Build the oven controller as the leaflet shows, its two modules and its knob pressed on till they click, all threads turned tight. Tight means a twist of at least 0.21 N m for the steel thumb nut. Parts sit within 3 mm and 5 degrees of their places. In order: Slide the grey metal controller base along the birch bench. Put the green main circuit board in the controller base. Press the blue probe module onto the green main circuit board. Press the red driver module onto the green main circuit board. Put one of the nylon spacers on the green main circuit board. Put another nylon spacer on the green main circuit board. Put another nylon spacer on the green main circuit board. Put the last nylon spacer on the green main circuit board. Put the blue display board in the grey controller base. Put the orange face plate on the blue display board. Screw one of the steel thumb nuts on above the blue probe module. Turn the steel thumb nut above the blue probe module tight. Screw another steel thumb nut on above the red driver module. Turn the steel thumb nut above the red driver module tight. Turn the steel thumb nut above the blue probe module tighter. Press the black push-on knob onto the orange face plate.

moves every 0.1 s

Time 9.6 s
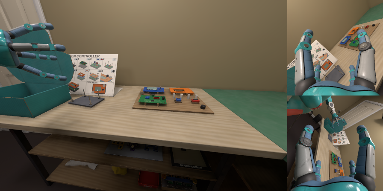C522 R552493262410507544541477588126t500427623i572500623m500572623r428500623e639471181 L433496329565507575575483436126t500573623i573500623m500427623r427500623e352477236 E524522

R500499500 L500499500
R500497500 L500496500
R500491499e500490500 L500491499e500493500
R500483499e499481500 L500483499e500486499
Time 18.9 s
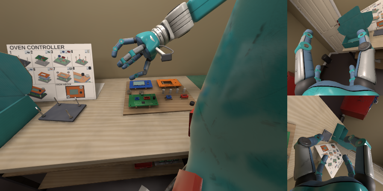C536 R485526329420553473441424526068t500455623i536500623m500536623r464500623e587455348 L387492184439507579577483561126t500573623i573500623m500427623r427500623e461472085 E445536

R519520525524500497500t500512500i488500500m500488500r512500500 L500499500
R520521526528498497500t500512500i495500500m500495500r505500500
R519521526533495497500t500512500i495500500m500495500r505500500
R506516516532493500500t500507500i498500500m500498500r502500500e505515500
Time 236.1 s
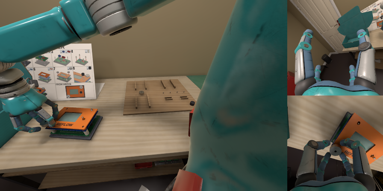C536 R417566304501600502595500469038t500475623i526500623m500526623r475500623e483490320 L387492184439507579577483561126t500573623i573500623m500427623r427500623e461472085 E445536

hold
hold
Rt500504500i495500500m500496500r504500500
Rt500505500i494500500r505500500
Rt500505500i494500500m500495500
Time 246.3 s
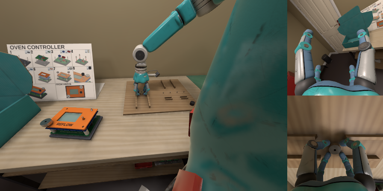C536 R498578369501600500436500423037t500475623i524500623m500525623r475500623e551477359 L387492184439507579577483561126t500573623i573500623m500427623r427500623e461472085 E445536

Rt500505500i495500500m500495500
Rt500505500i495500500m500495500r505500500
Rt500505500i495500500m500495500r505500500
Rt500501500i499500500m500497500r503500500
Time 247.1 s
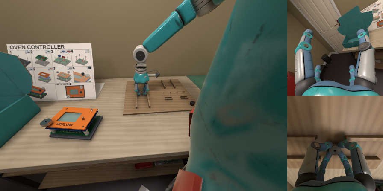C536 R498579369501600500436501423024t500482623i518500622m500518622r481500622e551477359 L387492184439507579577483561126t500573623i573500623m500427623r427500623e461472085 E445536

hold
Rr514500493
R500497500
R500491500
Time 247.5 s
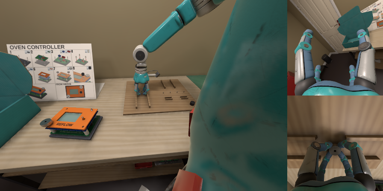C536 R498578369501600500436501423023t500482623i518500622m500518622r481500622e551477359 L387492184439507579577483561126t500573623i573500623m500427623r427500623e461472085 E445536

R500483499501499500500e502487501
R498473497502493501500
R494467494503485502500
R488467487506477503500
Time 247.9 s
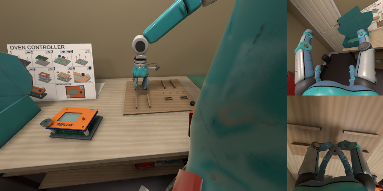C536 R496567367499600504449503414023t500482623i518500622m500518622r481500622e553470359 L387492184439507579577483561126t500573623i573500623m500427623r427500623e461472085 E445536

R483471481510471504500
R480478478511469505500
R479483478510468504500
R479487478509467501500
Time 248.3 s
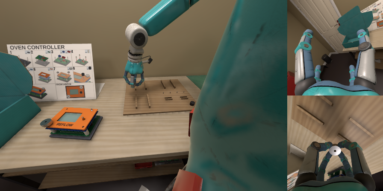C536 R487558358488598516493515401023t500482623i518500622m500518622r481500622e553466359 L387492184439507579577483561126t500573623i573500623m500427623r427500623e461472085 E445536

R479490479508467499500
R479492479506467498500e482497500
R480493480504467497500e478496499
R480493480504467496500
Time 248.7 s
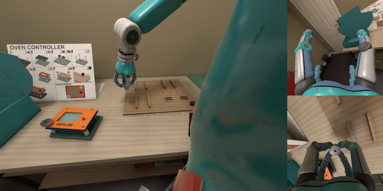C536 R478555349483597517541523412023t500482623i518500622m500518622r481500622e546464359 L387492184439507579577483561126t500573623i573500623m500427623r427500623e461472085 E445536

R480495480504467496500
R479496480505467496500
R479496480505467496500
R479497479504467495500
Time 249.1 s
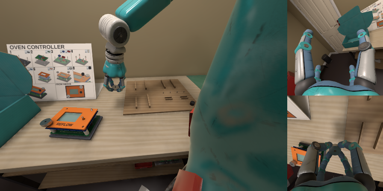C536 R468554341481597515580524444023t500482623i518500622m500518622r481500622e536464359 L387491184439507579577483561126t500573623i573500623m500427623r427500623e461472085 E445536

R478498479503467494500
R478499479501468492500
R477500479499468490500
R475501477498468489500
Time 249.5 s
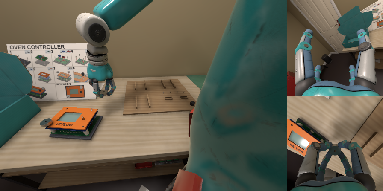C536 R458554331489599507599512488023t500482623i518500622m500518622r481500622e522464355 L387491184439507579577483561126t500573623i573500623m500427623r427500623e461472085 E445536

R474503476497469489500
R475507477497473491500
R479510480497478493500
R487512487498485496500
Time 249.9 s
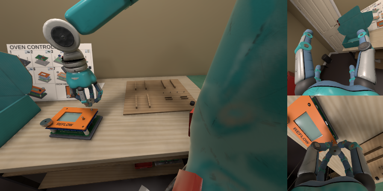C536 R449558322500600501597500525023t500482623i518500622m500518622r481500622e507468349 L387491184439507579577483561126t500573623i573500623m500427623r427500623e461472085 E445536

R494511494499492499500
R499507498500497500500
hold
hold
hold
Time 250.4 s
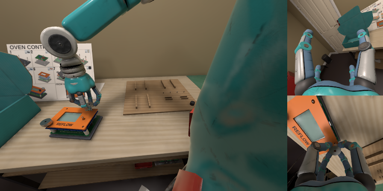C536 R448561321501600500596499529023t500482623i518500622m500518622r481500622e505471347 L387491184439507579577483561126t500573623i573500623m500427623r427500623e461472085 E445536

hold
hold
R500501500500500502500e498498499
R499504500e499500499
R499505500501500502500
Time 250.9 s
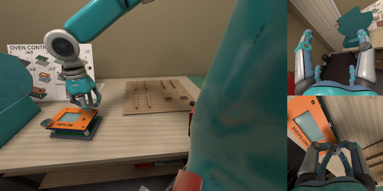C536 R448563321499600501596501529023t500482623i518500622m500518622r481500622e504471347 L387492184439507579577483561126t500573623i573500623m500427623r427500623e461472085 E445536

R500505500
R501504500m501486494r514500494
R501502500
hold
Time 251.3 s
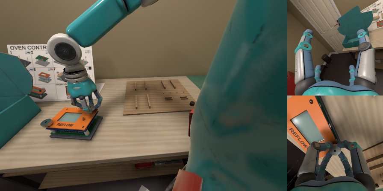C536 R448565321498600501596501529024t500482623i518500622m500518622r481500622e504473347 L387492184439507579577483561126t500573623i573500623m500427623r427500623e461472085 E445536

R500499500
R500499500
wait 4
R500499500
hold
hold
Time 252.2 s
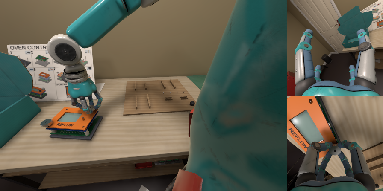C536 R448565321498600501596501529023t500482623i518500622m500518622r481500623e504473346 L387492184439507579577483561126t500573623i573500623m500427623r427500623e461472085 E445536

hold
R500500500
R500501500500502500500
R500500500500512500500
R500500500500525500500
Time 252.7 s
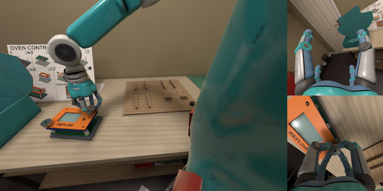C536 R447565321498600501598501522023t500482623i518500622m500518622r481500622e504473347 L387492184439507579577483561126t500573623i573500623m500427623r427500623e461472085 E445536

R500501500500541500500
R500500500500554501500e498502499
R500500500501560501500
R500500500501561500500
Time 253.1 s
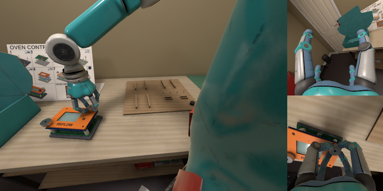C536 R448565321499600503582502442023t500482623i518500622m500518622r481500622e504473346 L387491184439507579577483561126t500573623i573500623m500427623r427500623e461472085 E445536

R500500500500560500500
R500500500500560501500m501485493r514500493e497503498
R499500501501560501500
R499500501501561500500
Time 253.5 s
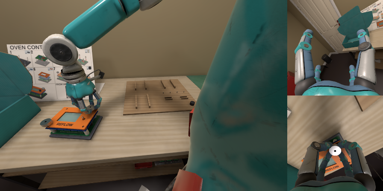C536 R447565321502600503507503400023t500482623i518500622m500518622r482500622e503475346 L387492184439507579577483561126t500573623i573500623m500427623r427500623e461472085 E445536

R500500501500561500500
R500500501500560501500e501504500
R500500501501560501500
R500500501501561500500
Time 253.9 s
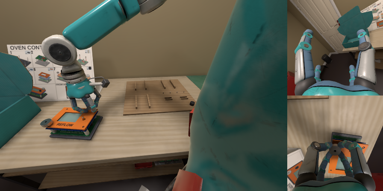C536 R448565321503600502427504432023t500482623i518500622m500518622r482500622e504477346 L387492184439507579577483561126t500573623i573500623m500427623r427500623e461472085 E445536

R500500502500561500500m501486493e500502500
R500500502500560501500
R500500502501560501500
R501500502500560500500m501486494
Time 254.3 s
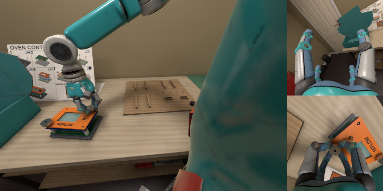C536 R447565321503600499401503515023t500482623i518500622m500518622r482500622e505478347 L387492184439507579577483561126t500573623i573500623m500427623r427500623e461472085 E445536

R501500501500560500500m501486494e502503501
R501500501501560500500m501486494
R501500501501560500500m501486494
R501500501500560501500m501486494
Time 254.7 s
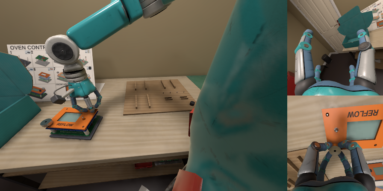C536 R448565321502600498449502586023t500482623i518500622m500518622r482500622e506479347 L387492184439507579577483561126t500573623i573500623m500427623r427500623e461472085 E445536

R501500501500561501500i485499493m501486494r514499494e504502502
R501500501500561500500i485499493m501486494r514499494
R501500500501560500500i485499493m501486494r514499494
R501500500501559500500i485499493m502486493r514499493e503504501
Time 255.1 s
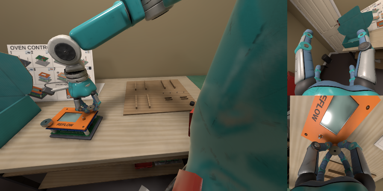C536 R448566321499600499536501593023t500482623i518500622m500518622r481500622e508481348 L387492184439507579577483561126t500573623i573500623m500427623r427500623e461472085 E445536

R501500500500554501500i485499493m502486493r514499493
R501500500500545501500i485499493m502486493r514499493
R500500500500527500500i485499493m502486493r514499493
Ri486499493m502486493r514499493e498498499
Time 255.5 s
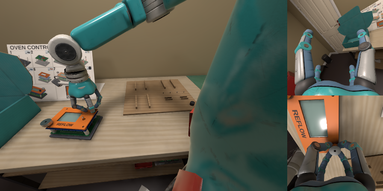C536 R448565321498600500579501562023t500482623i518500622m500518622r481500622e509482348 L387492184439507579577483561126t500573623i573500623m500427623r427500623e461472085 E445536

Ri486499493m502486493r514499493
R500500500500500500500i486499493m502486493r514499493
Ri486499493m502486493r514499493
R500500500500499500500t500508496i489499495m501489495r511499495
R500500500500496500500t500503499i496500499m500496499r504500499
